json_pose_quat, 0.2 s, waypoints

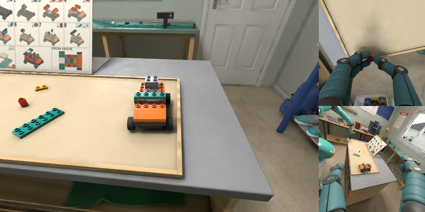R 290 -242 408, 45 86 -23, 84 -33 43, 126, tips 0 -75 146, 12 74 147, -12 74 147. L 361 692 68, 3 5 -100, -31 -95 -6, 4, tips 0 11 145, 12 -11 147, -12 -10 146. Base. Head 5 35. Camera 195 8 240, 81 7 -58, 9 -100 0
{"right": {"position": [0.290, -0.242, 0.408], "rotation": [0.191, -0.563, -0.547, -0.589], "gripper": 0.126, "thumb": [0.000, -0.075, 0.146], "index": [0.012, 0.074, 0.147], "middle": [-0.012, 0.074, 0.147]}, "left": {"position": [0.361, 0.692, 0.068], "rotation": [0.028, -0.987, 0.158, -0.009], "gripper": 0.004, "thumb": [0.000, 0.011, 0.145], "index": [0.012, -0.011, 0.147], "middle": [-0.012, -0.010, 0.146]}, "base": [0.000, 0.000, 0.000], "head": [0.090, 0.619]}

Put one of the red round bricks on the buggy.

{"right": {"position": [0.290, -0.242, 0.407]}, "left": {"position": [0.367, 0.662, 0.086], "rotation": [0.096, -0.983, 0.149, -0.048], "gripper": 0.000, "thumb": [0.000, 0.001, 0.141], "index": [0.012, -0.001, 0.143], "middle": [-0.012, -0.002, 0.143]}}
